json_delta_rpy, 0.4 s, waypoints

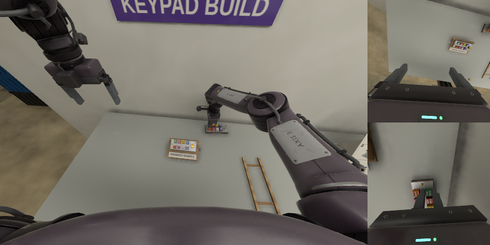R 634 -173 39, 0 0 -100, 100 -1 0, 17. L 435 276 430, 0 0 -100, 0 -100 0, 110. Base. Head 0 51. Camera 134 1 694, 62 0 -78, 0 -100 0

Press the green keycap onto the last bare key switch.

{"right": {"position": {"x": -0.8, "y": -0.1, "z": 3.5}, "rotation": {"roll": 0.1, "pitch": -0.3, "yaw": 0.5}, "grip": 0.00}, "left": {"position": {"x": -3.3, "y": 0.2, "z": 1.5}, "rotation": {"roll": 0.0, "pitch": -0.2, "yaw": 0.0}}, "base": {"forward": 0.1, "left": 0.5, "turn_left": 0.0}}
